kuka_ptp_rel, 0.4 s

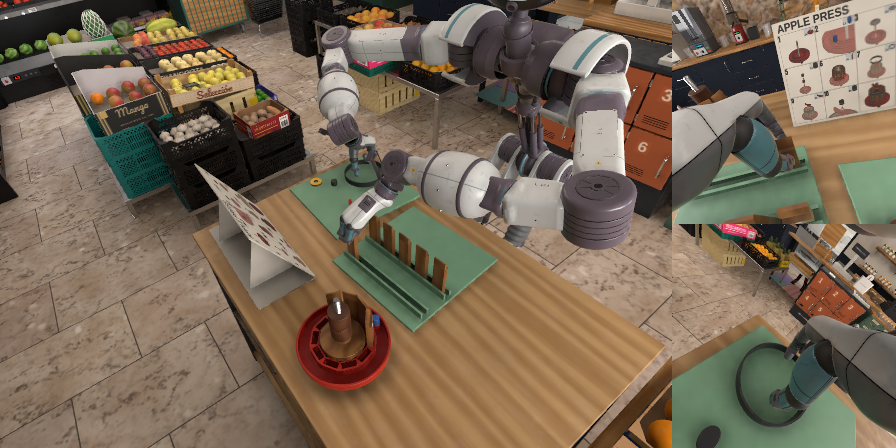R joints 101 67 -98 125 102 -104 -135, 407 -336 913, -1 0 -100, -97 -26 1, 43, tips 21 14 154, 21 101 155, 8 54 93. L joints 110 37 -101 118 41 -70 109, 694 -14 979, 7 -29 -95, -98 -19 -2, 12, tips 21 -35 153, 23 -81 155, 9 -54 93. Torso joints 484. Base. Camera 1136 698 1806, -36 -64 -68, -82 56 -10

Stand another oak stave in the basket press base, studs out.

R: PTP_REL {A1 -0.01, A2 0.00, A3 0.00, A4 -0.05, A5 0.00, A6 0.00, A7 -0.05}
R: GRIP(42.9)
L: PTP_REL {A1 -0.04, A2 -0.07, A3 -0.01, A4 -0.06, A5 -0.03, A6 -0.01, A7 0.02}
L: GRIP(4.7)
L: SET_thumb({thumb_x 0.1, thumb_y -4.9, thumb_z 0.0})
L: SET_index({index_x 0.0, index_y 4.9, index_z 0.0})
